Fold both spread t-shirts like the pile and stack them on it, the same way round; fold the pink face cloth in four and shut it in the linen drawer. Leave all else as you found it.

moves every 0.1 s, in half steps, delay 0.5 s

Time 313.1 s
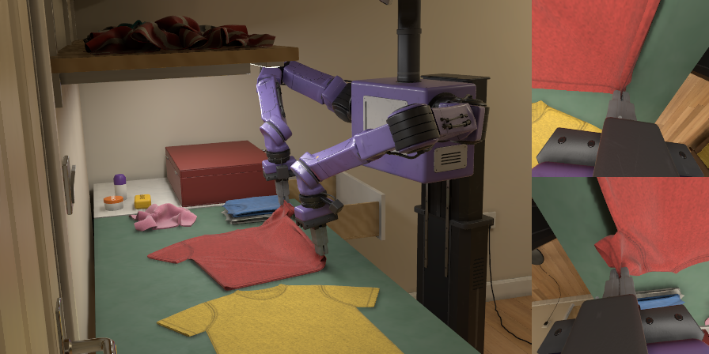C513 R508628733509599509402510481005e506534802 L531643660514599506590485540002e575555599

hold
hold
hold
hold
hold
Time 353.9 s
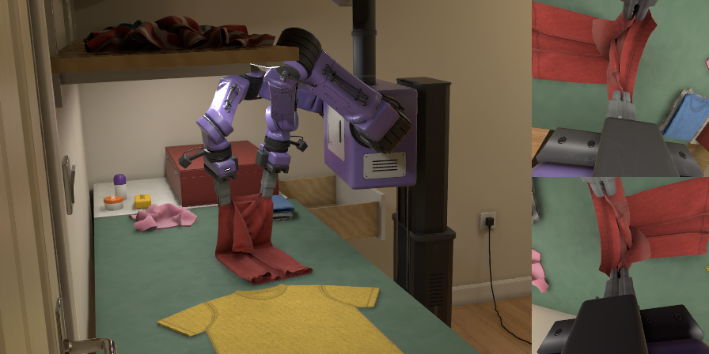C513 R469613680504597525547521414004e484540745 L496613693477597511458480589003e517516616

R489500547500512500500 L497500536500512500500e483508522 B500500525
R489500547500512500500 L495500536502512500500 B500500525
R489498549500512500500 L495498536502514500500 B500500525
R489500549500512500500 L495498536502514500500 B500500525
R489500549502514500500 L497500536500514500500 B500500524
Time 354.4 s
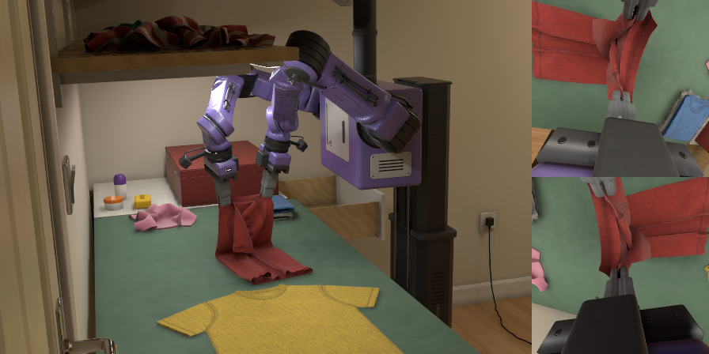C513 R469613678504597526548521415004e479538744 L497613692477597511457479588003e521517615

R489500549502514500500 L497500538500512500500 B500500524
R489498549502514500500 L495500538500512500500e481510524 B500500524
R489498549500512498500 L495500538500512500500e481512522 B500500524
R489500547500512498500 L495500536500514500500e481514520 B500500523
R489500547500512500500 L495500534500514500500e483510520 B500500522
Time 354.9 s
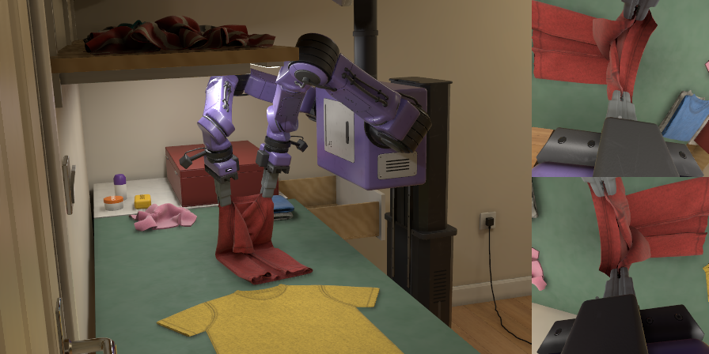C513 R470613678503597525549521415004e473536744 L497613692477597512457479588003e527519614

R490500545500512500500 L495498534502512500500e485510520 B500500521
R490500545500512500500 L497498534502512500500e485508520 B500500520
R490500543502512500500 L498500532502510500500e485510518 B500500520
R490500541502510500500 L498500532500512502500e485510518 B500500519
R491498539502510500500 L496500530500510502500 B500500517
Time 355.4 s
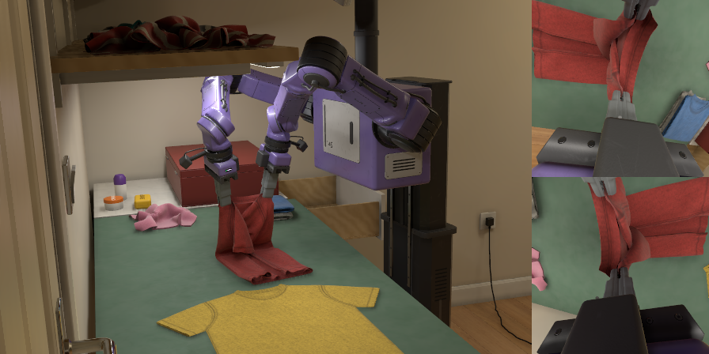C513 R470613678504597526549521415004e469534744 L497613692477597511457480588003e531521615

R493498539500510500500 L496498528500510500500 B500500515
R493500537500510500500 L498500528500510500500 B500500514
R493500533500508500500 L496500526500508500500 B500500513
R494500529500508500500e498502532 L499500522500508500500 B500500511
R494500525500506500500e496506530 L497500520502508500500 B500500510
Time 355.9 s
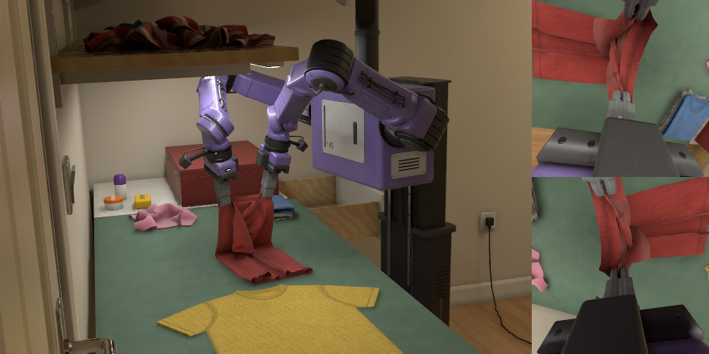C513 R469613679504597526548521415004e466533744 L497613693477597512458479588003e534523615

R494500525500506500500 L498498518 B500500508
R495500522502506500500 L498500516500506500500 B500500507
R495500520 L500500514 B500500505
R496498516500504500500 L500500512500504500500
R498500514500504500500 L499498510500504500500
